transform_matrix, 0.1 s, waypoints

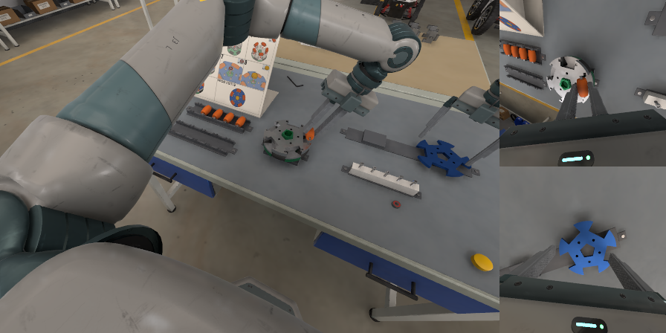R 775 -312 57, 0 0 -100, -48 -87 0, 128. L 610 71 102, -12 39 -91, 28 -87 -41, 25. Base. Camera 124 32 524, 54 27 -80, 45 -89 0
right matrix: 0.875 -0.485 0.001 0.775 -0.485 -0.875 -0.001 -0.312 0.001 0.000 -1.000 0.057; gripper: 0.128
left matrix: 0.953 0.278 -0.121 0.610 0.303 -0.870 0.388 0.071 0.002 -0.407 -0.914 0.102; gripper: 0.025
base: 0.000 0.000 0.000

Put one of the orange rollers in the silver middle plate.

right matrix: 0.871 -0.491 0.001 0.775 -0.491 -0.871 -0.007 -0.312 0.004 0.005 -1.000 0.057
left matrix: 0.954 0.277 -0.117 0.610 0.301 -0.872 0.385 0.070 0.004 -0.403 -0.915 0.101; gripper: 0.000
